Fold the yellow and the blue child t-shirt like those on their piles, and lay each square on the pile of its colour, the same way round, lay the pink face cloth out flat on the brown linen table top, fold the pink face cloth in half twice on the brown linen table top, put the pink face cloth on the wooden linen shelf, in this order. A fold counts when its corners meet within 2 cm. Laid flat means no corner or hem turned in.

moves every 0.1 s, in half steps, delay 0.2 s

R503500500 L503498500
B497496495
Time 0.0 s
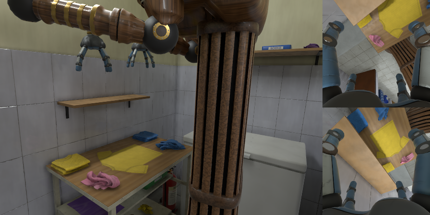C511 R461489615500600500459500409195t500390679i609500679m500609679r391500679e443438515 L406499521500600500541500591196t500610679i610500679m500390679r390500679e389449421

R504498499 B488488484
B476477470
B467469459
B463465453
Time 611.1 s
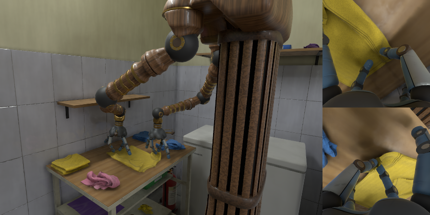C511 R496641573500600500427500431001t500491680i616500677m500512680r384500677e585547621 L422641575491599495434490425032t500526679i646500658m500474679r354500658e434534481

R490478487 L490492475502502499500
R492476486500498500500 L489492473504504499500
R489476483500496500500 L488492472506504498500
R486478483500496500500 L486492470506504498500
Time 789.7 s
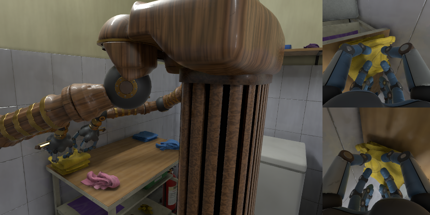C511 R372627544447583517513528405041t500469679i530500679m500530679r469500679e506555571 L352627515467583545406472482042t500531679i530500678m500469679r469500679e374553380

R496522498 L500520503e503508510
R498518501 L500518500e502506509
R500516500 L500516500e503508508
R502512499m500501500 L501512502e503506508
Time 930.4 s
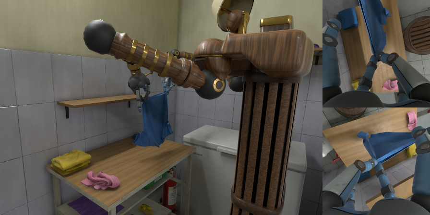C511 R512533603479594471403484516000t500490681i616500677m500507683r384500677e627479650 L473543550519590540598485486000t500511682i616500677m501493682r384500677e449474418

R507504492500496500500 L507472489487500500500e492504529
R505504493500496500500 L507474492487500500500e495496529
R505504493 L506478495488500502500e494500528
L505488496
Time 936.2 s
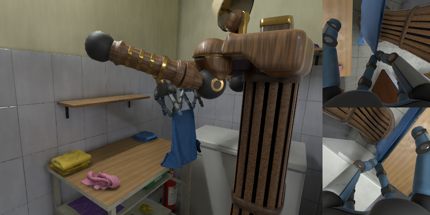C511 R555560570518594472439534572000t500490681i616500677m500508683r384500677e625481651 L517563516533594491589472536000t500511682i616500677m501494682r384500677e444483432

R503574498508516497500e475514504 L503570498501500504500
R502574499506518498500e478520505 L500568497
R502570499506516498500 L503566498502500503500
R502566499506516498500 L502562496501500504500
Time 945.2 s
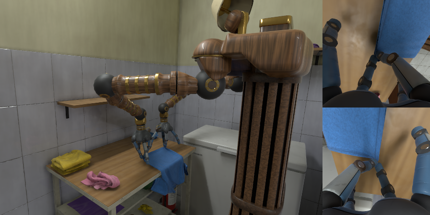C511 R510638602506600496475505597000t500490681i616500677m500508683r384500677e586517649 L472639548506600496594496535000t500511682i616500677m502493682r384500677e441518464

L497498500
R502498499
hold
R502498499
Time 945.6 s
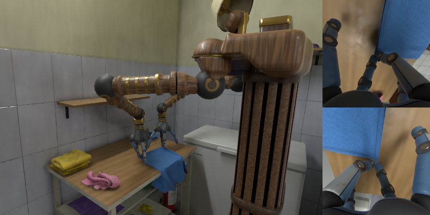C511 R508639603505600496475505597000t500490681i616500677m500508683r384500677e585518649 L470639550506600496594496535000t500511682i616500677m502493682r384500677e441519464

hold
hold
hold
hold
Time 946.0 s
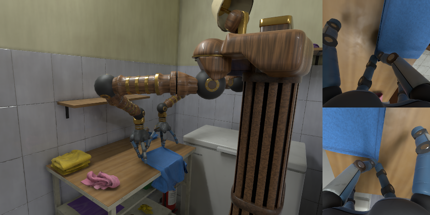C511 R508638604505600496475505597000t500490681i616500677m500508683r384500677e585518649 L470639550506600496594496535000t500511682i616500677m502493682r384500677e441519464

hold
hold
hold
hold
hold
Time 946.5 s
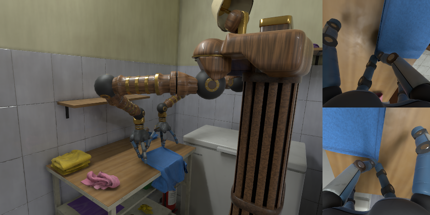C511 R508638604505600496475505597000t500490681i616500677m500508683r384500677e585518649 L470639550506600496594496535000t500511682i616500677m502493682r384500677e441519464

R495498504 L495500504
R489500506 L488500507
R485502510e485504494 L485500510
R484502512e482500494 L484500512501500502500
R483500514501502502500e485506494 L483500514
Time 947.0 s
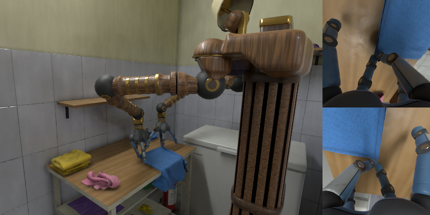C511 R505639605505600496475505597000t500490681i616500677m500508683r384500677e584518649 L467639551506600496594496535000t500511682i616500677m502493682r384500677e441519465

R480500513 L480500513501498502500
R478500515501500502500 L478500515
R478502515 L478502515501500502500
R475500517501500502500 L477502516502500503500e503504513
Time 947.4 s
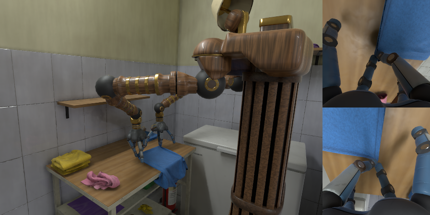C511 R501639608505600497475504597000t500490681i616500677m500508683r384500677e582519648 L463639555505600496593496535000t500510682i616500677m502493682r384500677e441520466

R474500518502500503500 L475502517e504504518
R475502517 L474502518e504508515
R475502517 L474500518501500502500e505512519
R474502518501500502500 L474502518502500503500e505510519
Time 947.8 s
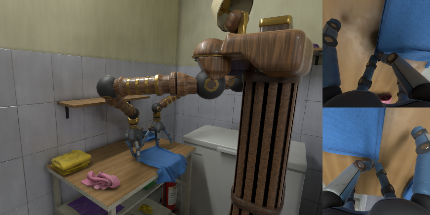C511 R495640613504600497475503597000t500490681i616500677m500508683r384500677e579520647 L457640559504600497593497535000t500510682i616500677m502493682r384500677e442521469

R474502518 L474502518
R476502519 L475502517
R476502519502500503500e480510491 L475502517501500502500
R474502518e476506489 L474500518502500503500
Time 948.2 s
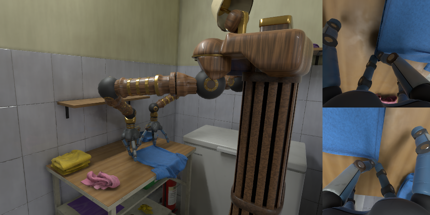C511 R489641617503600498475503597000t500490681i616500677m500508683r384500677e576522645 L451641563503600498594498535000t500510682i616500677m502493682r384500677e442523472

R475500517502500503500 L474500518
R477500516 L476502514502500503500
R477502516 L478502515
R478502515502500503500 L478502515501500504500
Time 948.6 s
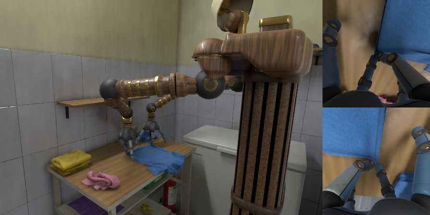C511 R483642621502600499475502597000t500490681i616500677m500508683r384500677e573523644 L445642567502600499594499535000t500510682i616500677m502493682r384500677e443524474

R481500515 L480502513
R483500514 L482500512e506506518
R483500511501500502500 L483500511501500502500e506506518
R485500510 L485500510502500503500e506508513
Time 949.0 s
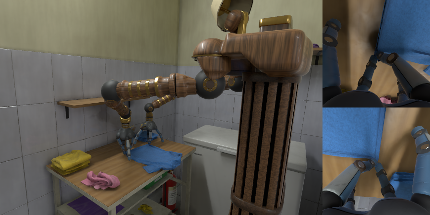C511 R478642625501600499475501597000t500490681i616500677m500508683r384500677e570525642 L440642571500600499594500535000t500510682i616500677m502493682r384500677e444525477

R488500507504500502500 L489500509e506510513
R495500504 L494500505e505510509
Le503508508
hold
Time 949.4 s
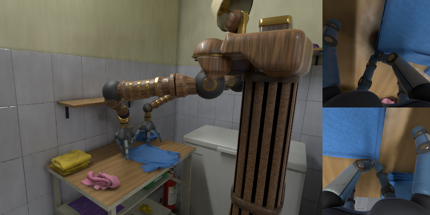C511 R475643627500600501475499597000t500490681i616500677m500508683r384500677e569526641 L437643573499600500594501535000t500510682i616500677m502493682r384500677e445526479

L500496497
R500498500
R494498502 L494498502
R488500507500500503500 L486500508501500502500
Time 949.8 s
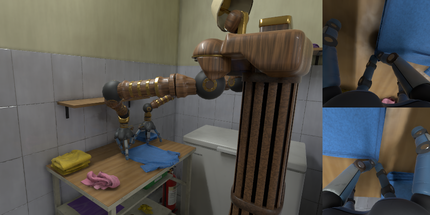C511 R475643627500600501475499597000t500490681i616500677m500508683r384500677e569526641 L437643573499600500594501535000t500510682i616500677m502493682r384500677e445526479

R482500512501500504500e481508489 L482500512502500503500
R478502515502500503500 L481502515504500505500
R477502513504500505500 L478502515504500505500
R478504515504500505500 L478504515504502505500
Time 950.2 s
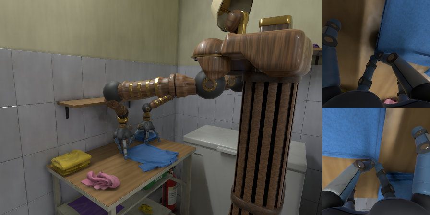C511 R471643630498600501475498597000t500490681i616500677m500508683r384500677e566526640 L433643576497600502594502535000t500511682i616500677m502493682r384500677e446527481

R480504516504500505500 L480504516504502505500
R482506512504500505500 L483506514504500505500
R485508510504500505500 L485506510e508510517
R489508506 L489506506502500503500e507510515
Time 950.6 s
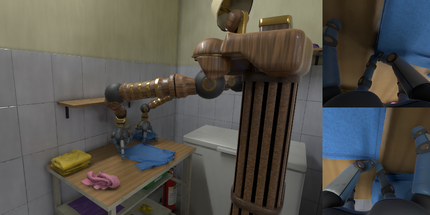C511 R466645633495600504475495597000t500490681i616500677m500508683r384500677e564529638 L428645580495600504594504535000t500510682i616500677m502493682r384500677e447529483

R495504504 L494504502e506510511
R498498501501500502500
L502498499
hold
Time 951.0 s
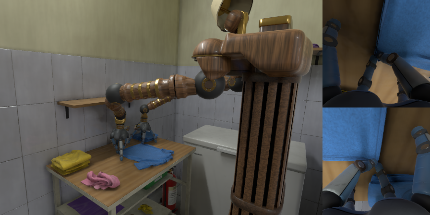C511 R464646634494600504475494597000t500490681i616500677m500508683r384500677e563530637 L426646581493600505594505535000t500510682i616500677m502493682r384500677e447529484

hold
hold
R502500499501500502500t500510494i503500499m500483492r497500499 L502498499501500502500t500488493i503500498m498515492r497500498
R503500500502500503500t500498497i514500492m500498497r485500492 L500500500504500505500t500501496i514500492m498500497r486500492
R501498502504500505500t500485499i517500491m500515497r483500491 L499498498t500514498i520500489m498484498r476500485
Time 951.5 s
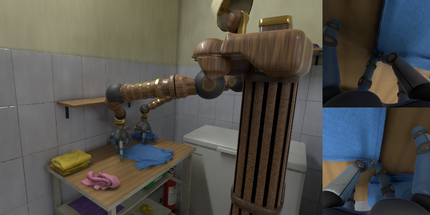C511 R464646634493600505475493597000t500490681i616500677m500508683r384500677e564530638 L426646581493600505594505535000t500510682i616500677m502493683r384500677e447529484

R501496502t500483499i521500487m500523499r474500482 L498496497502500503500t500519498i522500486m498479498r479500487
R501496502502500503500t500480499i518500487m500529499 L498494497502500503500t500519499i517500488m499473500r485500490
R501496502502500503500t500491499i513500490m500516499 L499496498502500503500t500509500i507500494m500485499r491500493
R501496502502500503500i508500493m500505498 L499496498502500503500t500502500i505500496m500494499r493500495
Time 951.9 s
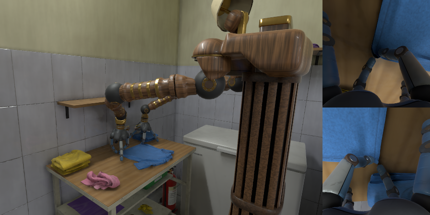C511 R464646635490599507476491597032t500473679i638500664m500525680r359500662e565529638 L425646581490599507593507535033t500528679i638500664m500476680r361500663e446529483

R502494503502500503500t500501500m500499499e499496498 L499494496502500503500i505500495m500500499
R504482502503500508500e508486507 L499478493505498506500
R506466501506500511500 L500462490507500509500i502500498
R510460503507500509500 L500456487509504511500e489468476
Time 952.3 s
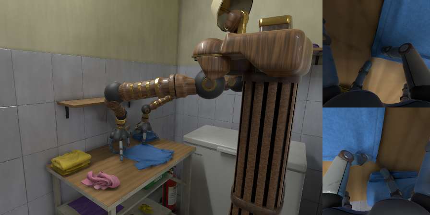C511 R464644636487599509476488596041t500470679i646500657m500530679r355500658e567526640 L424644581487599509593509536041t500530679i643500660m500470679r354500658e445526481

R514460504507498509500 L498460484507506509500i503500497e490468475
R519466505502492506500 L499468480502512503500i505500496e493478478
R525470503498488501500 L503472475499518498500
R536468500498484497500 L509472470498522497500
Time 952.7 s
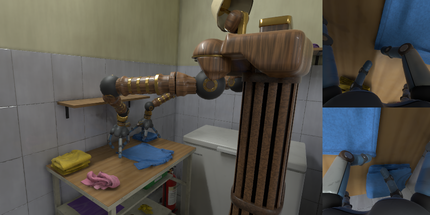C511 R467636637480597513474482595041t500470679i646500657m500530679r355500658e573520644 L424635577481597515594513531041t500530679i642500661m500470679r354500658e443519474

R549470494496484495500 L517474461498524497500
R561470487495482497500 L525474455496526498500
R570472483495482497500e552476520 L530476448496526498500e492480461
R574476480495482497500 L536480446498528497500
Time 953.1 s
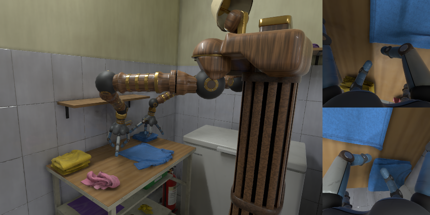C511 R477630636481598508462485591040t500470679i646500657m500530679r355500658e583515649 L427630570486598516598512513041t500530679i645500659m500470679r354500658e441514464

R573480476493480495500e548480513 L536484446496528495500e495482458
R565486476495480494500e541482511 L537486447496528495500e497480464
R558490477496478495500e537490509 L537488450496528495500
R554492478496478495500e531496506 L537492453495528497500
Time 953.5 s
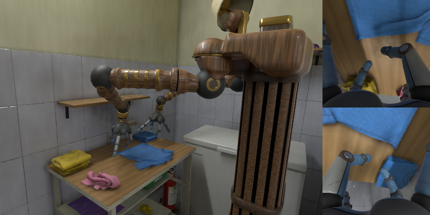C511 R492626632482598502449489585040t500470679i646500657m500530679r355500658e596508652 L436626558491598517599511491041t500530679i645500659m500470679r354500658e439508454

R549492479496478495500e527494505 L536492459498528497500
R548496477498476497500e527496505 L536494459498528497500
R547494478498476497500e527496505 L535492460498528497500
R545492480498478497500e522496503 L534492463498528497500
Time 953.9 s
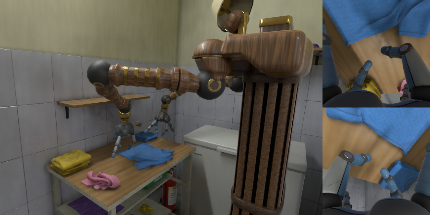C511 R504624627485599497434492575040t500470679i646500657m500530679r355500658e604506654 L444625548496599516595509469041t500530679i645500659m500470679r354500658e439504446

R542496479498478497500e522498503 L536496461498526497500
R539496479496478498500e522498503 L534494466499524496500
R538496480498480497500 L532494467498524497500
R535498480498480497500 L534498468498524497500
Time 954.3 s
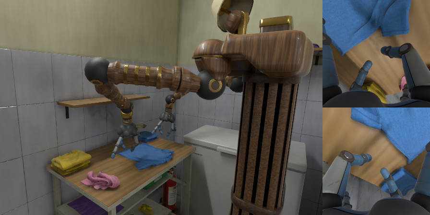C511 R513623623487599493422494562040t500470679i646500657m500530679r355500658e611504654 L451623541501599515587506450041t500530679i645500659m500470679r354500658e440502440

R531498481498482497500 L530498471498522497500
R528498483498484497500 L527498473498520497500
R523498484499486498500 L527498476499518498500
R522498485499486498500e503496500 L524498479499516498500
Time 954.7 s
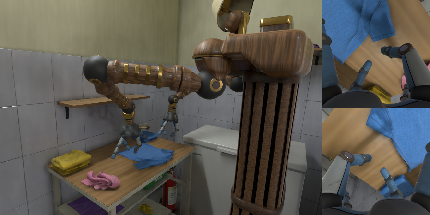C511 R520623619490599490414496551040t500470679i646500657m500530679r355500658e614503655 L458623534506599513577504436041t500530679i645500659m500470679r354500658e440501435

R517498486499488498500 L522498483499514498500
R509498493 L514500489
hold
hold
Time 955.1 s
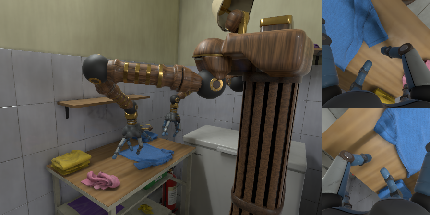C511 R523623616491599489410497543040t500470679i646500657m500530679r355500658e616502655 L462623531507599512570503429041t500530679i645500659m500470679r354500658e440501434

hold
R496504482502498499500 L508506504499494498500
R491510466503498498500 L513514507497488500500
R486516457503498498500 L516520510496486501500e497514538
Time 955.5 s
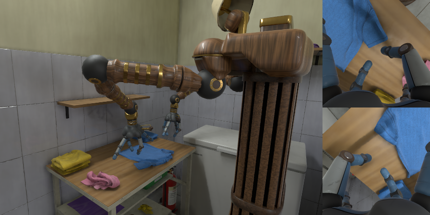C511 R523623615492599489410497543040t500470679i646500657m500530679r355500658e614503655 L463624531508599512571503430041t500530679i645500659m500470679r354500658e440502434

R486518453503498498500e445512495 L520524512494484502500e497512541
R486520453505496496500 L521524514495480504500e497518541
R486520453506496498500 L521524514495478504500e498524542
R487522452506496498500 L520528512494478502500e498524542
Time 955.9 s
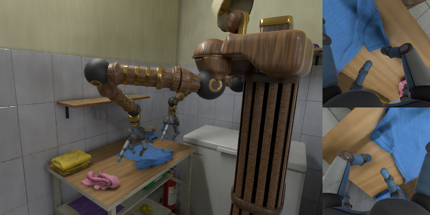C511 R520628606494599492409498541040t500470679i646500657m500530679r355500658e603505654 L467629534505599509580501440041t500530679i645500659m500470679r354500658e439504442

R487524454506496495500 L520528512494478502500e499528541
R487526462506496495500 L516526510492476503500e500526538
R490526467506496495500 L515526509492474503500e500528536
R493524478506496498500 L511524507494476502500e500524533
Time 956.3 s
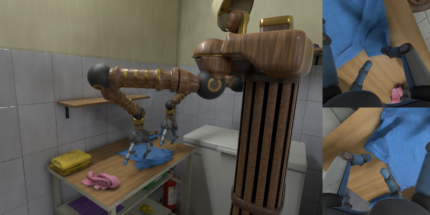C511 R517634596498600496408500539040t500470679i646500657m500530679r355500658e591509651 L470636537502600504589500455041t500530679i645500659m500470679r354500658e439510451

R498528484505498496500 L508528501494478502500
R501526492503498498500 L506524501
R500526497 L502522499498496501500
R502526499 L502522499
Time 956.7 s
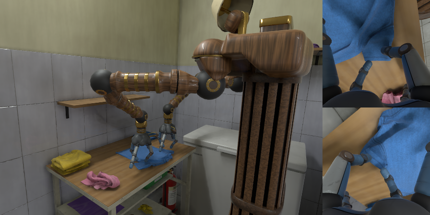C511 R516640593501600500407501536040t500470679i646500657m500530679r355500658e584513649 L472641538501600500595499469041t500530679i645500659m500470679r354500658e439515456

R502524499 L502518499
R502518499 L502514499
R502512499 L502512499
R502508499 L502508499
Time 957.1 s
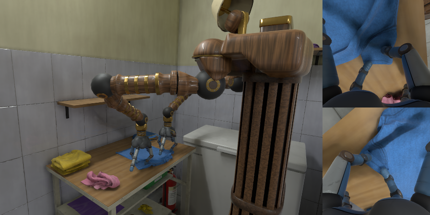C511 R516645593500600500407501536040t500470679i646500657m500530679r355500658e583518648 L472646538501600499595499470041t500530679i645500659m500470679r354500658e440518457

R502506499 L502504499
L502502499
R503500498 L502502499
hold
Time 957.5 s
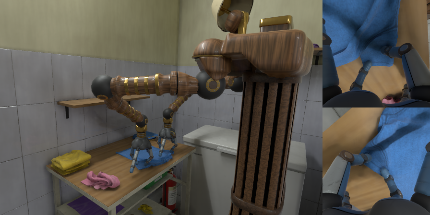C511 R516647593500600500407500536040t500470679i646500657m500530679r355500658e583519648 L472647538501600499595499470041t500530679i645500659m500470679r354500658e440520457

R502500499
hold
hold
Rm499500500
Lm500501500
hold
L502500499
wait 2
R503500500 L500500497
L498500494
R504500502m500499501 L495500491
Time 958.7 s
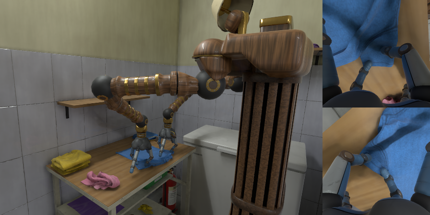C511 R516647593500600500407500536040t500470679i646500657m500530679r355500658e583519648 L472647538500600500595499470040t500530679i645500659m500471679r354500658e440520457

R505500503t500501501e496498498 L495500491m500499500
R504500505 L495500491e499496496
R505500506m499500500 L493502491e499496496
R508500507500502500500m499501500 L494502492501500502500
